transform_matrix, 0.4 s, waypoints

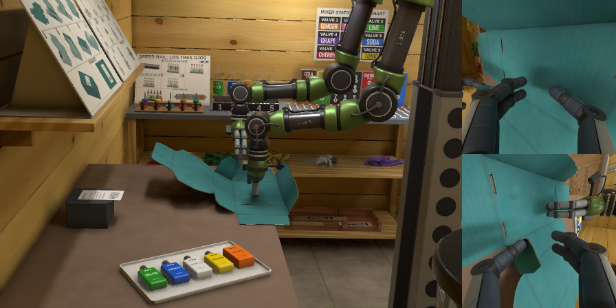R 503 -106 888, 0 79 -61, -3 61 79, 40, tips 0 -30 146, 12 28 147, -12 28 147. L 465 34 830, 0 -61 -80, 1 80 -61, 35, tips 0 24 144, 12 -28 147, -12 -28 147. Base. Camera 629 1788 1422, -5 -96 -27, -100 4 3
right matrix: -1.000 -0.027 0.004 0.503 -0.013 0.614 0.789 -0.106 -0.024 0.789 -0.614 0.888; gripper: 0.040; thumb: 0.000 -0.030 0.146; index: 0.012 0.028 0.147; middle: -0.012 0.028 0.147
left matrix: -1.000 0.007 0.000 0.465 0.005 0.796 -0.605 0.034 -0.004 -0.605 -0.796 0.830; gripper: 0.035; thumb: 0.000 0.024 0.144; index: 0.012 -0.028 0.147; middle: -0.012 -0.028 0.147
base: 0.000 0.000 0.000

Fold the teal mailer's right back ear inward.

right matrix: -0.977 0.070 -0.201 0.511 -0.072 0.781 0.621 -0.116 0.200 0.621 -0.758 0.882; thumb: 0.000 -0.029 0.146
left matrix: -1.000 0.004 -0.008 0.463 0.008 0.790 -0.613 0.035 0.004 -0.613 -0.790 0.817; gripper: 0.073; thumb: 0.000 0.062 0.145
